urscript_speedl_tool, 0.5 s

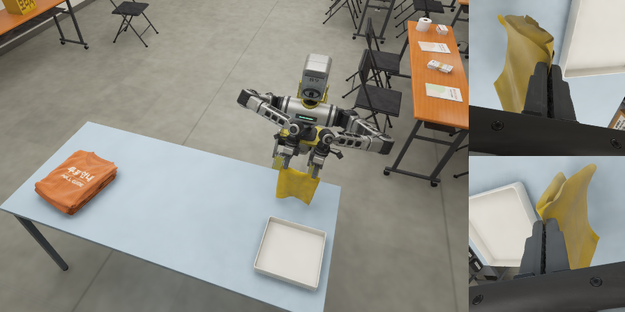R 264 1174 1055, -14 94 -31, 39 34 85, 2. L 394 1174 995, -15 94 -31, -39 -35 -85, 3. Base. Camera 1430, 1 72 69, 100 -1 0

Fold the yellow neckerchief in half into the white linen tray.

speedl(in_tool([0.000, 0.000, 0.000, 0.00, 0.00, 0.00]), a=5) # right
rq_move(255) # right
speedl(in_tool([0.000, 0.000, 0.000, 0.00, 0.00, 0.00]), a=5) # left
rq_move(252) # left
set_base([0.016, 0.000, 0.011])
